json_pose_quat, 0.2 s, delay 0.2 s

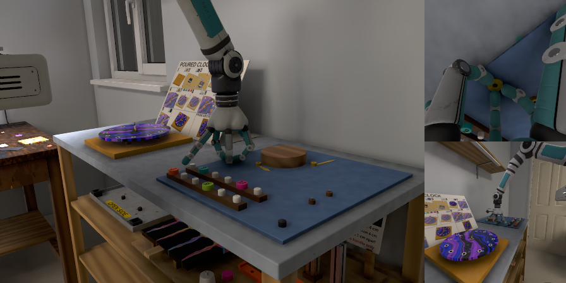R 605 -10 12, 0 0 -100, -5 -100 0, 20, tips 0 -18 133, 113 -37 129, 11 15 133, -11 15 134, -113 -37 129. Base. Camera 19 -708 295, 59 77 -24, 79 -61 -4
{"arm": {"position": [0.605, -0.010, 0.012], "rotation": [0.000, -1.000, 0.026, 0.001], "gripper": 0.020, "thumb": [0.000, -0.018, 0.133], "index": [0.113, -0.037, 0.129], "middle": [0.011, 0.015, 0.133], "ring": [-0.011, 0.015, 0.134], "little": [-0.113, -0.037, 0.129]}, "base": [0.000, 0.000, 0.000]}

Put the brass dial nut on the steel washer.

{"arm": {"position": [0.605, -0.010, 0.011], "gripper": 0.005, "thumb": [0.000, -0.015, 0.131], "index": [0.107, -0.035, 0.135], "middle": [0.009, 0.013, 0.131], "ring": [-0.009, 0.012, 0.131], "little": [-0.107, -0.035, 0.134]}}
